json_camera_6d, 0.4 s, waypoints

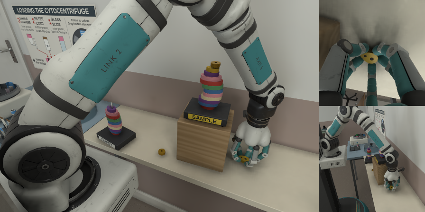R 300 179 673, 0 85 52, 48 46 -75, 28, tips 0 -22 147, 15 -5 147, 11 16 147, -14 19 146, -24 -8 147. Camera 523, -3 -86 -51
{"arm": {"position": [0.300, 0.179, 0.673], "rotation": [0.875, -0.256, 0.411, 0.484, 0.456, -0.746], "gripper": 0.028, "thumb": [0.000, -0.022, 0.147], "index": [0.015, -0.005, 0.147], "middle": [0.011, 0.016, 0.147], "ring": [-0.014, 0.019, 0.146], "little": [-0.024, -0.008, 0.147]}}

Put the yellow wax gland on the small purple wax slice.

{"arm": {"position": [0.300, 0.175, 0.670], "rotation": [0.875, -0.256, 0.411, 0.484, 0.456, -0.747], "gripper": 0.009, "thumb": [0.000, -0.009, 0.140], "index": [-0.002, 0.001, 0.135], "middle": [0.000, 0.000, 0.136], "ring": [-0.003, 0.004, 0.137], "little": [-0.004, -0.002, 0.137]}}
